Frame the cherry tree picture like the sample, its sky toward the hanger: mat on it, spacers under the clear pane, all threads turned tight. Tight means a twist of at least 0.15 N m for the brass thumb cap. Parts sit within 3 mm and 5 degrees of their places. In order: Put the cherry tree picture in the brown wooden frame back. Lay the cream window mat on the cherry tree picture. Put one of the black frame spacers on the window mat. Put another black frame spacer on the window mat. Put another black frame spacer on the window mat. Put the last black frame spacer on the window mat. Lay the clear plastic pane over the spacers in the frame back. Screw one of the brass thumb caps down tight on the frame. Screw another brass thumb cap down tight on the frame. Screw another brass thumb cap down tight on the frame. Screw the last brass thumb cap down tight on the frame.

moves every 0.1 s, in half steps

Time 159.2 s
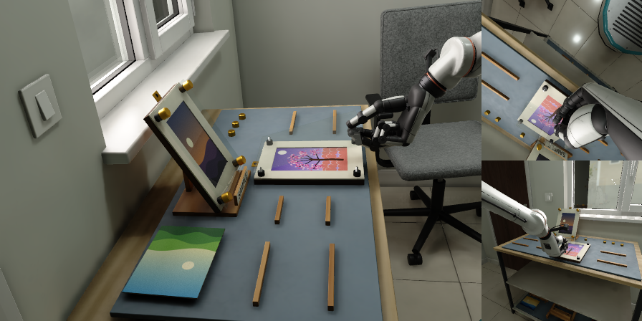C527 R559628524403518518517598497000t522558675i533577677m509577676r486561579l468559572e691534459

R506510500498500494500
R508506499498500494500
R510506499
R508504499501500496500
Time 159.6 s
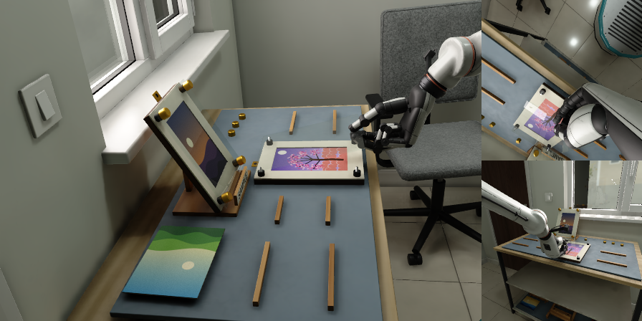C527 R561630523404522518521598496000t522558675i533577677m509577676r486561579l468559572e691534459

R508506499501500496500
R508504497499500496500
R509506497499500496500t502524490i498491496m499489495
R510506499498500494500
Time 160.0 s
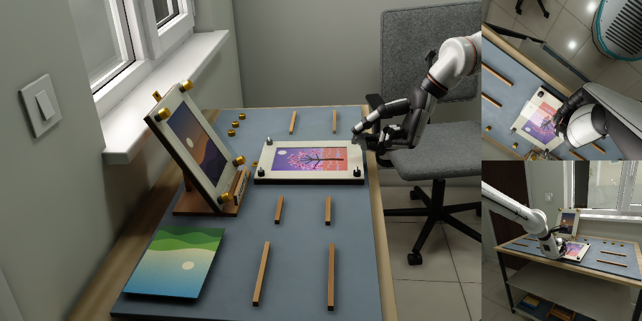C527 R562632523405525518525597496000t522559675i533577677m509577676r486561579l468559572e691534459

R510508499497500492500
R508512499499500490500
R510516499499502490500
R510514499499502492500
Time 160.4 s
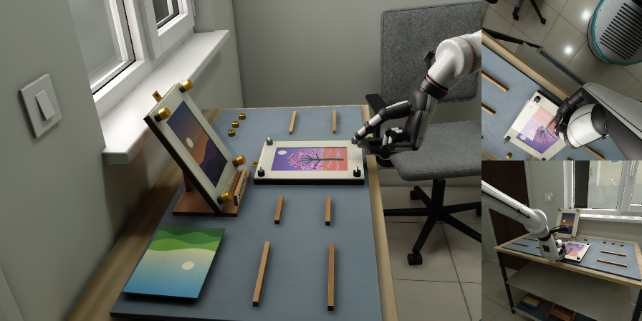C527 R565635523407532518531595494000t522559675i533578677m509577676r486561579l468559572e690534459

R508510497497500492500
R504506499
hold
hold
hold
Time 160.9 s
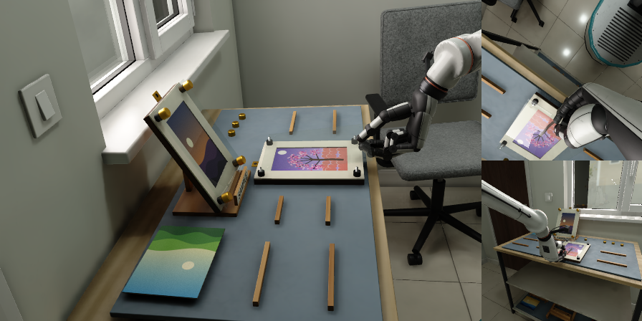C527 R565636523408534517534594493000t522559674i533578677m509578677r486561579l468559572e690534460

R496496499
R490496501501500502500
R486496503
R489496504501500502500i499491497m499487494
